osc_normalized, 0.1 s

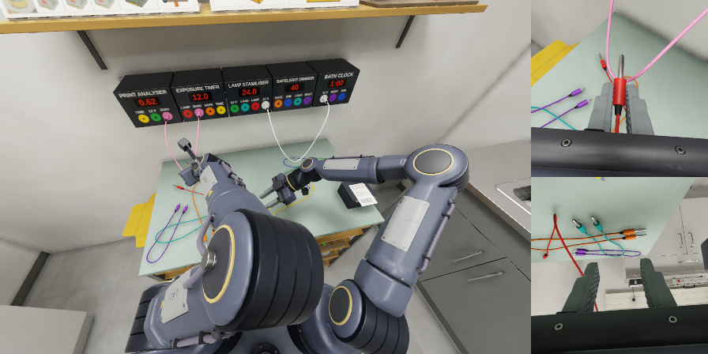R 422 4 145, -20 76 -61, -97 -26 0, 42. L 469 254 278, 56 56 -61, 70 -71 0, 12. Base. Head 0 50. Camera 49 -1 740, 64 0 -77, 0 -100 0

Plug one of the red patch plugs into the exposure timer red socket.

[0.000, 0.000, 0.000, 0.000, 0.000, 0.000, 0.23, 0.003, -0.002, 0.002, 0.000, 0.000, 0.000, 1.00, 0.000, 0.000, 0.000, 0.000, 0.000]
